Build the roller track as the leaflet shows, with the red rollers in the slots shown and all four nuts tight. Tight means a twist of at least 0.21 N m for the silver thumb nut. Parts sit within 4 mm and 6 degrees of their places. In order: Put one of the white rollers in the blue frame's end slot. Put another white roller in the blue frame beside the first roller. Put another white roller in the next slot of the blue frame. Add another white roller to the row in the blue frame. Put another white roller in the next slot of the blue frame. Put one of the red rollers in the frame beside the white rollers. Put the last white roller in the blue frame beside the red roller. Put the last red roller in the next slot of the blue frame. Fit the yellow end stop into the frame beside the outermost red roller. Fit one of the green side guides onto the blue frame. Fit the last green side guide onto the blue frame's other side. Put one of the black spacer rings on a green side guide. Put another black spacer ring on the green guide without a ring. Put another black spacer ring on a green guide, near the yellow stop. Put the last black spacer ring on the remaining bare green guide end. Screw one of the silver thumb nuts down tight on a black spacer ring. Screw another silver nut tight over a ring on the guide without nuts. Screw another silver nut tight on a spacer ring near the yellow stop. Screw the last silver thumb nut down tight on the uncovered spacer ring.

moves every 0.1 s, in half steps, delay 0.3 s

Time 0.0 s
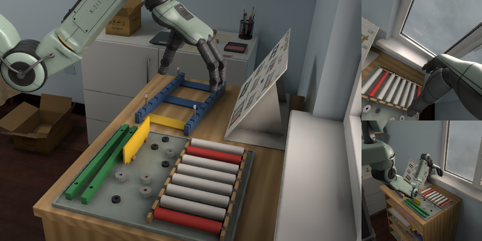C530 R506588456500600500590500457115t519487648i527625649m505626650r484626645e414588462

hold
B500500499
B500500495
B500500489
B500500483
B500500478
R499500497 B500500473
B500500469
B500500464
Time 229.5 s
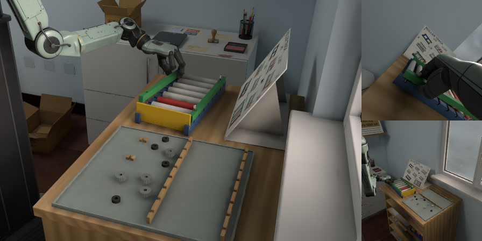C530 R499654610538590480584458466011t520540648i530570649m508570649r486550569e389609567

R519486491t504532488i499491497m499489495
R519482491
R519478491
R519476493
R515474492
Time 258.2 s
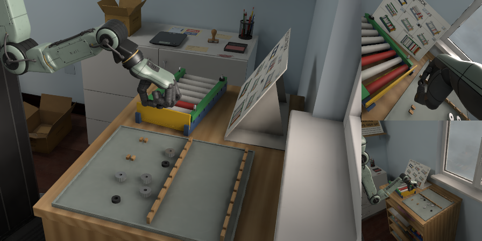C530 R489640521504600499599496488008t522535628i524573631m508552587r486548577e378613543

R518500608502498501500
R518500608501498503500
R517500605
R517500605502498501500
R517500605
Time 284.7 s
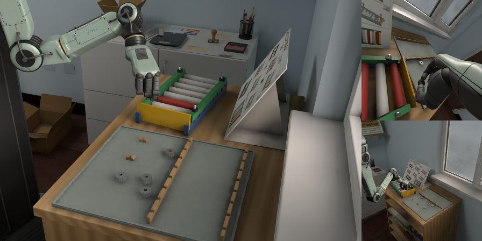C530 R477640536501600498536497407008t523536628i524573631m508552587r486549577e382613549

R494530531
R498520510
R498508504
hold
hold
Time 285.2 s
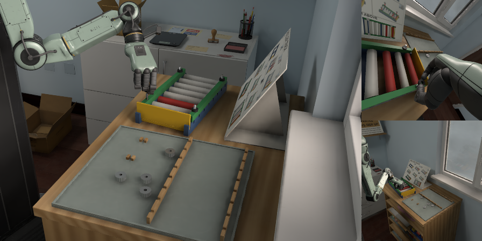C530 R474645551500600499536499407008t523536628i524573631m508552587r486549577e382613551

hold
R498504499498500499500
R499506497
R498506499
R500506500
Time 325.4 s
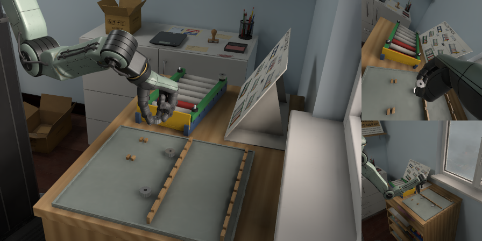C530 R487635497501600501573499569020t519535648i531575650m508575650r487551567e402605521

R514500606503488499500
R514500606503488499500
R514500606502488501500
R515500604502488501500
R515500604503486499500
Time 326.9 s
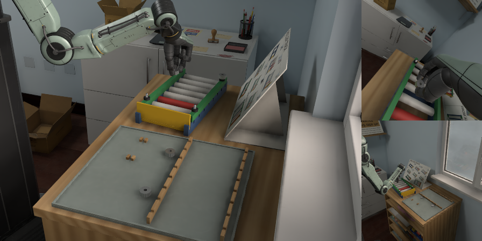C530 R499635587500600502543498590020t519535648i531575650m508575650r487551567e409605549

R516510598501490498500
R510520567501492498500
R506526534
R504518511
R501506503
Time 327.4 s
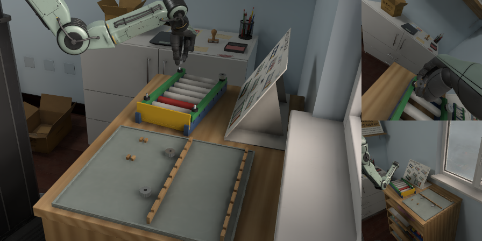C530 R502638613500600502533499594020t519535648i531575650m508575650r487551567e417600559

hold
hold
R501500498
R502502496
R501502498502500501500
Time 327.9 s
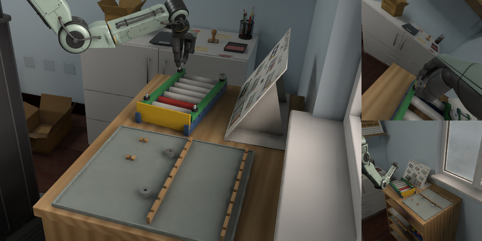C530 R503640615500600503533498594020t519535648i531575650m508575650r487551567e416600560

R501502498
R501504498
R500506500
R500506500
R500506500
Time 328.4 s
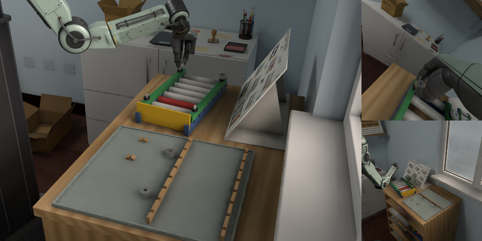C530 R503641614500600503533497594020t519535648i531575650m508575650r487551567e417600559

hold
hold
hold
R500506500
R500510500500502500500t504521494i498488496m499491496r500501500
R498508499500516500500t504522493m499490495
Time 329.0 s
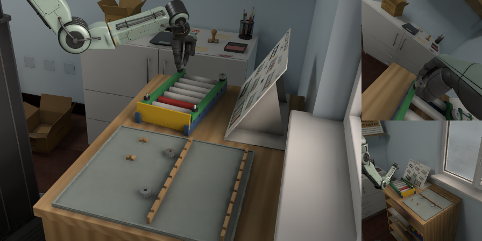C530 R503642614500600503533497594020t519535648i531575650m508575650r487551567e416601559

R499502497500530500500t504524493i497486495m499488495
R498502499500534500500t503524493
R498502499498532499500t502518495i498489497m500492497
R501502498500520500500t501506498i500496499m500497499
R501502498500508500500t500499500i501500500m500500499
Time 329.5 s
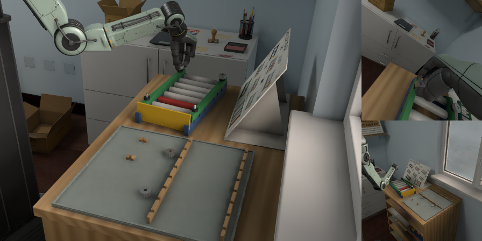C530 R503644614500600503549497587020t520536648i531575650m507574649r487552567e411603559

Ri500501500m500501500
Rt500499500m500501500
Ri500501500m500501500
Rt500498500i500502500m500503500
Rt500498500
Ri499502499
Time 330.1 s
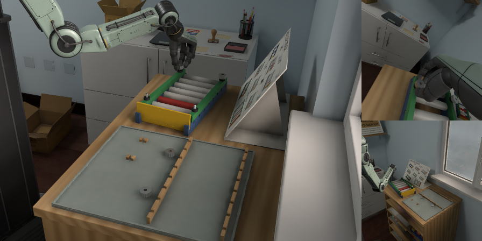C530 R503644614501600503557497582025t520533648i532578650m508577649r487552567e409604559

R499500502t501500500i500501500
R503500499t500501500
R522502486497500501500i500501500m500501500r500498504
R541504479495500502500i499499500m500500501r500496513
R530504503r500497512
R505502536498500499500r500499507
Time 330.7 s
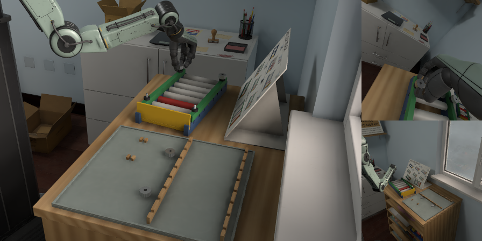C530 R505644613500600502557498582028t520533648i532580650m508579649r487551568e411603559

R476500546
R453498540t501502500
R441500521t509507501
R444500502t514513500
R469500477500500500500t508511499
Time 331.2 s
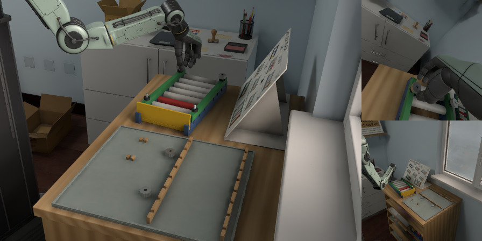C530 R503645618500600500557500582038t511522649i531579650m508579650r487548579e412603562

R496502456t501502500
R526502450t498499500
R549502452t497498500m500493498
R555502473m499486496
R551502495i498492498m500488496
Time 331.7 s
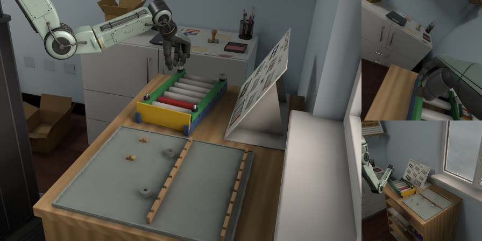C530 R499645613501600501556499583031t521535649i531579650m509591653r487548579e406606558

R529502523i498490498m500498499
R504500544i499497499m500502500
R475498548i500501500m500503501
R453498540i500501500
R441500523t509505500
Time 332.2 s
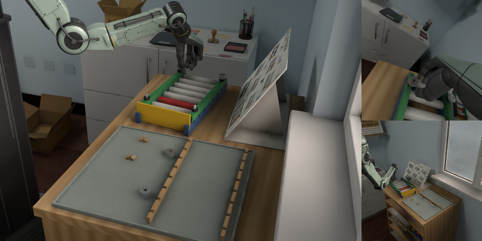C530 R509645615499600500557500582026t518533649i530578650m508577649r487548579e415601561

R443500504t515512500
R469500477t509511499
R496502456t501502499
R528502451t498499500
R550504451
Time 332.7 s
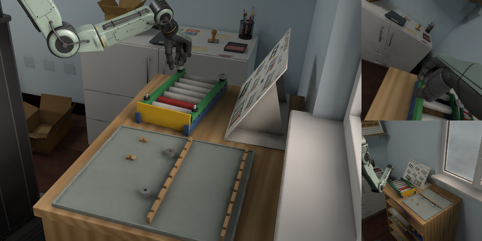C530 R497645617501600500557500582026t522534649i530579650m508579650r487548579e405606560

R556506471m498487497
R552504493m499489497
R529500523i498490498m500498499
R504498544i500497500m500501501
R475498548i500500501m500503501
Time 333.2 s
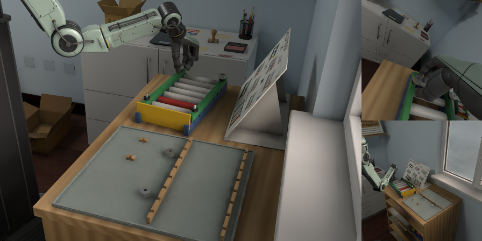C530 R509645611500600500557500582026t520533649i530580650m508577649r487548579e413602559

R454500540
R441500523t509505500i500501500
R443500504t514512500
R469500477t508511499
R496502456t501502500
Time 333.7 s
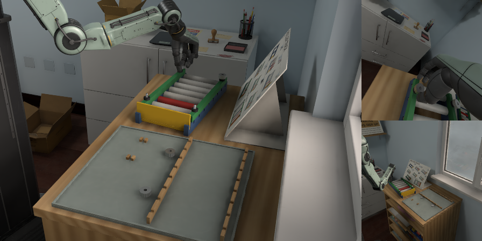C530 R499645619500600500557500582031t518530649i530579650m508579650r487548579e409604561

R528502451t498499500
R550502451m499493498
R556502471m498486497
R552504493i498492499m499488497
R529502523i498490498m500498500
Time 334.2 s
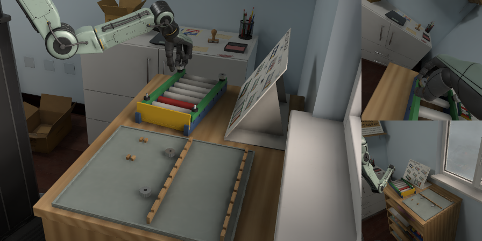C530 R503645611500600501556499583033t520533649i533588651m508582651r487548579e408605558

R503498546m501502500
R475498548i500500499
R454500540i500501500m500502500
R442500524t509505500
R443500504t515512499
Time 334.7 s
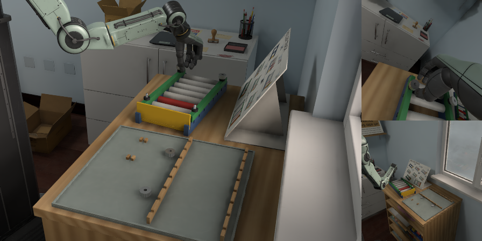C530 R507645617500600499557500582031t511528649i530577649m508579649r487548579e414602561

R469500477t508511498
R496502456t501502499
R527502448t498499500
R550504451t497498501m499494499
R556506471m498486497
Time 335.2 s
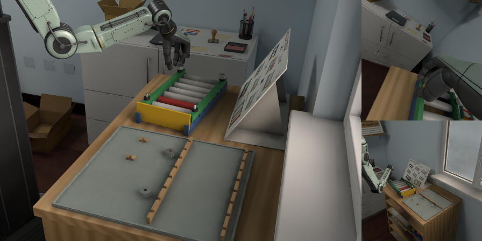C530 R497645616501600500557499582028t522535648i530579649m509585651r487548579e404606559

R551504491m499488497
R531500499i498490498m500498499
Ri500497500m501502501
Ri500500501
R498498504
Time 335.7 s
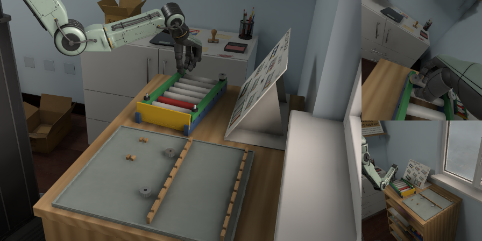C530 R509646610499600500557500582025t519533649i530579649m508576649r487548579e414602559

R499500506i500501500
R501500522
R496500542
R476500546
R453500538
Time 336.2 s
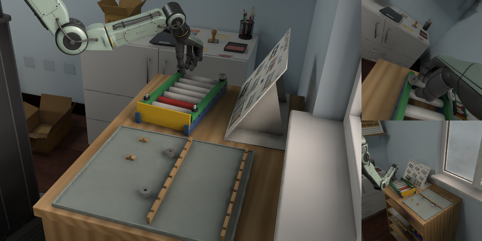C530 R509646613500600500557500582027t519533649i530579650m509579650r487548579e414601560

R441502521t510506500
R444500502t516513500
R469500477t510513498
R496502456t501503499
R526502450t497498500
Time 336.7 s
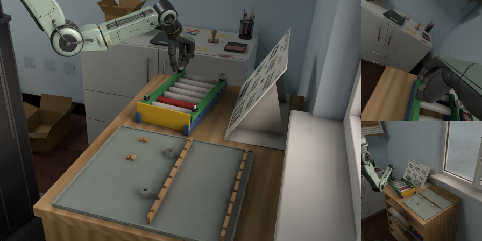C530 R497645618501600500557500582026t521534649i530579650m509579650r487548579e406605561

R549504452m498494498
R556504471m497486496
R550504493i498492499m499488496
R529502523i498490498m500498499
R504498544i500496499m501502501
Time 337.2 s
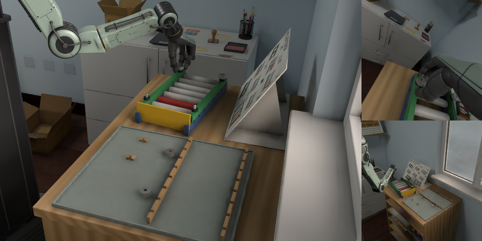C530 R506646610500600500557500582029t520533649i531584651m508578649r487548579e411603558

R475498548i501500500
R454500540i500502501m500502501
R441502521t509505500
R443502504t515512500i500501500
R468500478t508511499
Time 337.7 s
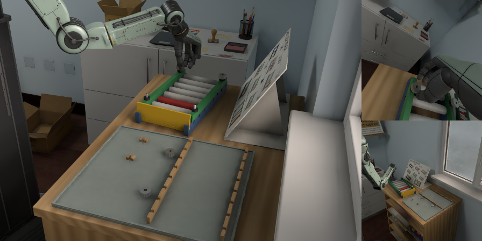C530 R505646618500600499557500582037t508523649i531578650m508579650r487548579e412603562

R496502456t501502500
R528502449t498499500
R550502451m499494498
R556502471t498499500m499486497
R551504495i497492499m499488497
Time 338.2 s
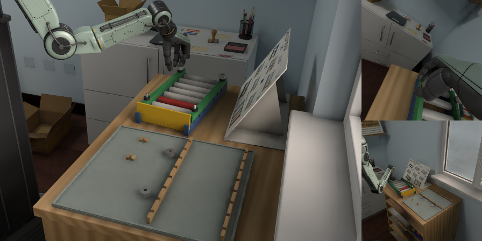C530 R499645613501600501556499583032t521534649i531579650m509591653r487548579e406606558

R529502523i497490498m500498499
R504498544i499496499m500502500
R475498548i500499500
R453500540i501501501
R441502521t509505500
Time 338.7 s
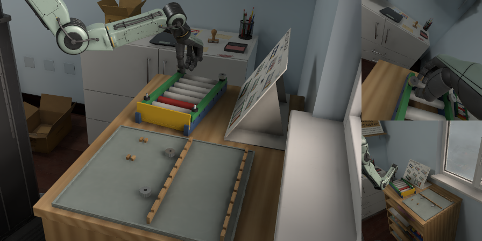C530 R509646615500600500557500582026t519532649i530578649m508578649r487548579e415601561

R445500505t515512500i500501500
R470500479t509511499
R496502456t501502500
R527502448t498499500
R550502451
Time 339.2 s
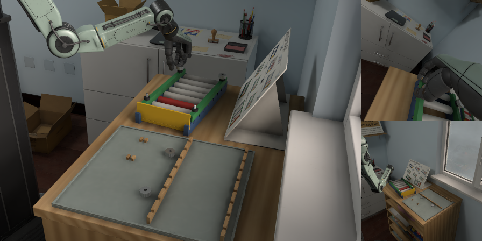C530 R497646617501600500557500582026t523535649i531579650m508581650r487548579e405606560

R556504471m498487497
R551504491t499499500i498492499m499488497
R529502500i498490498m500498500
R510498502i500496499m500501501
Ri500499500
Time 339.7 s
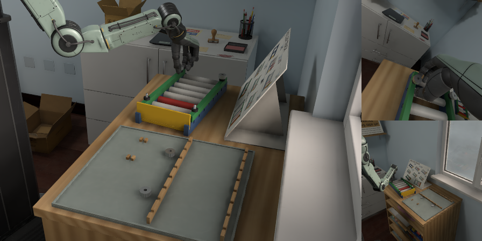C530 R508646610500600500557500582027t520534649i531581650m508578649r487548579e413602559

R499498502i500502500m500502500
hold
R500500500i500501500
R499500513
R497500534
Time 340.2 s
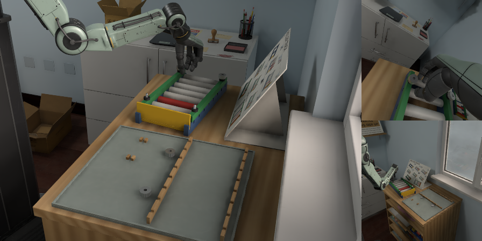C530 R509646610500600500557500582027t520533649i530579650m508579650r487548579e414602559

R486500544
R464500543
R448500531
R440500514t513510500
R456500490t513515499
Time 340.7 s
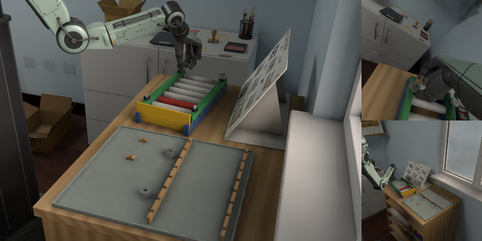C530 R505646618500600499557500582038t508522649i531579650m508580650r487548579e412602562

R482502463t504506499
R510502450t499500500
R538504447t497498500
R554504461m499489497
R557504483m499485496
